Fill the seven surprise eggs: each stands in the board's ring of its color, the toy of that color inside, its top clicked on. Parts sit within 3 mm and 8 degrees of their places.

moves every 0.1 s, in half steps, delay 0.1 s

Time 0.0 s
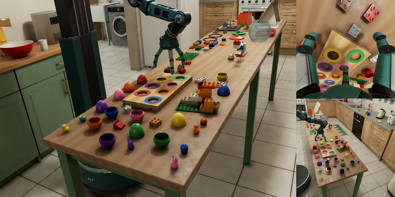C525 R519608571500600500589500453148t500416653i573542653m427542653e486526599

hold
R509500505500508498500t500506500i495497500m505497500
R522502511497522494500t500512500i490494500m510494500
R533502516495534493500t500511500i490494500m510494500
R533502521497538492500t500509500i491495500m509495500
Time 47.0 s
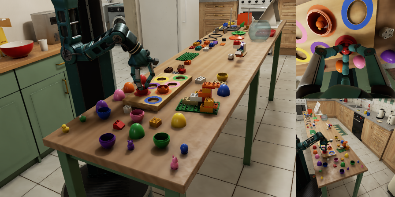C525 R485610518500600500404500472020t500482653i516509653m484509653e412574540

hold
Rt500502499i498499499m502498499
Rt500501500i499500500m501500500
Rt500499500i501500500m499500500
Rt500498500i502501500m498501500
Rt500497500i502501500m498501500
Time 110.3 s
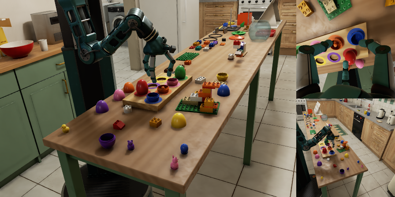C525 R501596505501600500402501481079t500453652i541524652m459524652e434572529

R445500401498536502500
R445500401500536500500
R446502403500536500500
R444500403498536500500
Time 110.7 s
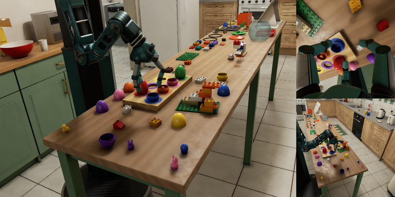C525 R488597482501600501401501510079t500453652i541524652m459524652e430573524

R444500403498536502500
R446500403498534502500
R446500403498532500500
R446506403498530500500
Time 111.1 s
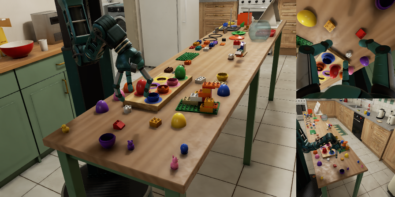C525 R478597464500600500405500532079t500453652i541524652m459524652e430572519

R444512403498530500500
R446522405498528502500
R449528410498524500500
R454532422500520500500
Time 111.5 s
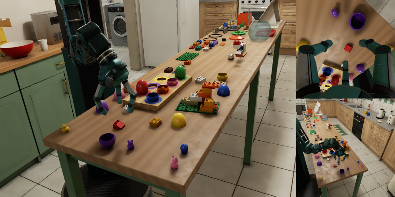C525 R465601442500600500415500553079t500453652i541524652m459524652e429569508

R462532435500516500500
R472526449498512500500
R481518464498508500500
R489510481498504500500
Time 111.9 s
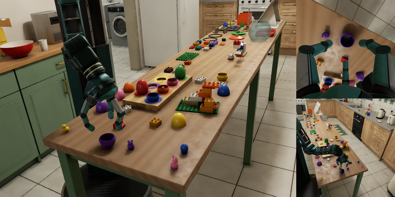C525 R458606430500600501420500560079t500453652i541524652m459524652e427566502

hold
hold
hold
hold
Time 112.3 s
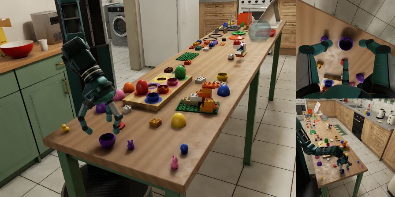C525 R458607429500600500421500561079t500453652i541524652m459524652e427566502

R500520500t500503500i498499500m502499500
R500538500t500505500i496498500m504498500
R500548502
R500542500t500505500i496498500m504498500
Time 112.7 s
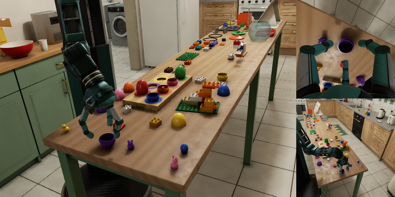C525 R458613429500600500421500561072t500457652i539522652m461522652e427567503

R500532502t500505500i496498500m504498500
R500522500t500505500i496498500m504498500
Rt500505500i496498500m504498500
Rt500505500i496497500m504498500
